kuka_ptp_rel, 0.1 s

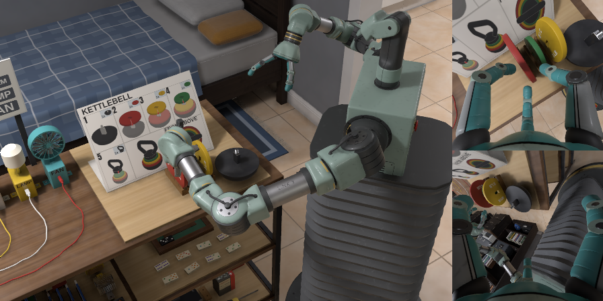R joints 49 64 -27 127 -112 103 17, 407 -234 1079, 20 55 -81, -97 -3 -25, 142, tips 0 -94 139, 82 47 139, -81 47 139. L joints 68 40 -61 88 -115 80 -117, 611 142 994, 26 -56 -78, -72 -66 23, 46, tips 0 31 147, 26 -16 147, -27 -16 147. Torso joints 404. Base. Camera -58 1368 2202, 29 -70 -65, -94 -35 -4

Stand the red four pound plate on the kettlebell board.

R: PTP_REL {A1 3.51, A2 -0.75, A3 -3.11, A4 0.47, A5 -2.46, A6 3.00, A7 -1.39}
L: PTP_REL {A1 -0.21, A2 -1.26, A3 -0.47, A4 -1.95, A5 -0.21, A6 -0.62, A7 -0.70}
L: GRIP(46.5)
